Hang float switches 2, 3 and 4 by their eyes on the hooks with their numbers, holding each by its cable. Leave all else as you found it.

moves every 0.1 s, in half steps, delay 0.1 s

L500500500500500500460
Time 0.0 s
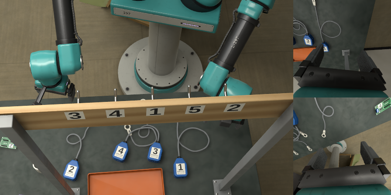C565 R428795388500600499402500520094 L567795365500600501598500480094

R500498500498498501500 L489502501500502500460
R500494500493496504500 L474504503500504500460
R500488500485492506500 L449508508502508499462
R500484500479486507500 L422512512502510499500
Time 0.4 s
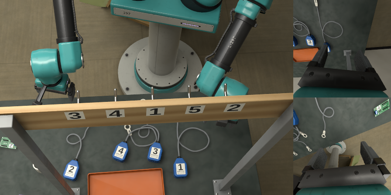C565 R428793388497600492401498515094 L559796366501600501597500476061

R500484504474482508500 L402514514503512501500
R503484510471480509500 L395514513503514501500
R503486514470478508500 L393516514502514499500
R504490516471476505500 L390518516502514499500
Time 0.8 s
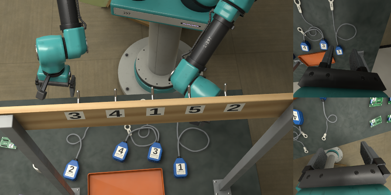C565 R429790390494596473400494503094 L540799369501600503595500468046

R505494518471476502500 L391520513502514499500
R505496518472476500500 L391520513500512500500
R506498519471476498500 L393520514500512500500
R507498521472476495500 L391522515500512500500
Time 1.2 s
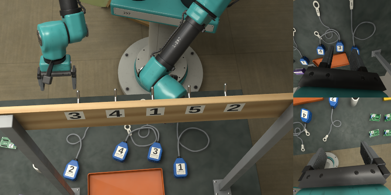C565 R430789394500588453401493486094 L516803371502600503591499459046

R509498520473476492500 L391526513498510501500
R509500520473476492500 L393526514498510501500
R509500520471476493500 L397528512498510501500
R510500522471478493500 L393530514497508502500
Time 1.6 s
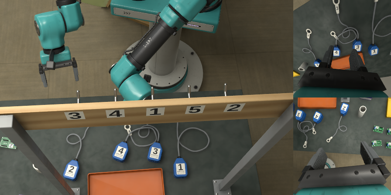C565 R432789399516574435406492468094 L490810374502600502587499451046

R508500523470478492500 L395534513497506504500
R508502523471478489500 L397536512497506504500
R510504522473480488500 L399542513497506502500
R511502524473480485500 L401546512497506502500
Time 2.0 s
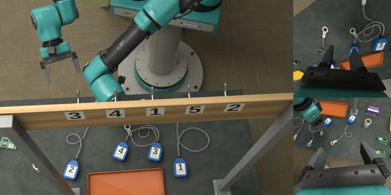C565 R434789403530559425410491457094 L470817377501600500585499448046

R511500524474480482500 L412556511497504504500
R509502525475480480500 L421568510499502503500
R511502524475480480500 L448562506
R508502523477480479500 L472548504502500499500
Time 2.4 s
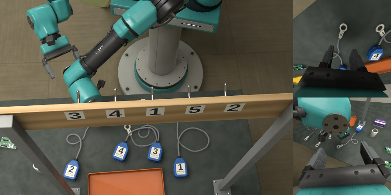C565 R436789408549539422417494445094 L453831379500600499584500446046

R508500523478480478500 L491526500
R508502523479480475500 L498512501
R508500523479480475500
R507500521480482477500
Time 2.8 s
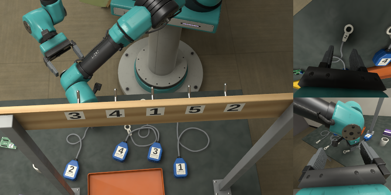C565 R438789414567514427426499433094 L452834379500600500584500446046

R504500516484486479500
R504502511489490485500
R501500506495494491500
hold
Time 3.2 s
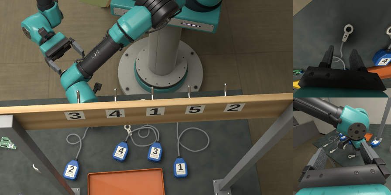C565 R439789416572503431431501428094 L452834379500600500584500446046

R500500500
hold
L500500500500500500476
L498504497
L496508493
L495518491500502500500
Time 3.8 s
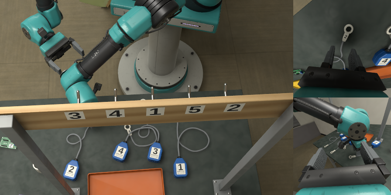C565 R439790416572503431431501428094 L452835378500600500584500446031

L495530491
L496536493
L498532497
L499526498
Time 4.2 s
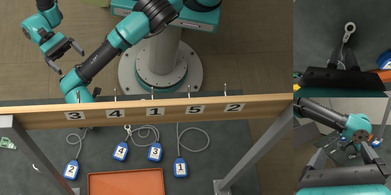C565 R439789416572503431431501428094 L451841377500600500584500445022

L500522500
L500516500
L502514499
hold
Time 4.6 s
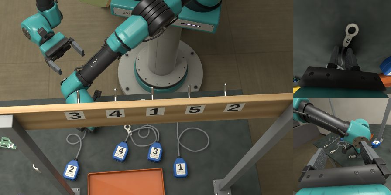C565 R439789416572503431431501428094 L451845377500600500584500445022

L500504500
hold
hold
L500504500500500500478
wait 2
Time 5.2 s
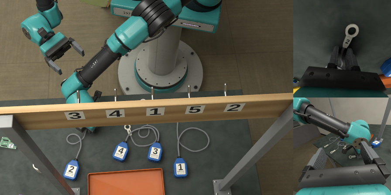C565 R439789416572503431431501428094 L451845376500600500584500445013

hold
hold
hold
L500500500
L500490500498502501500
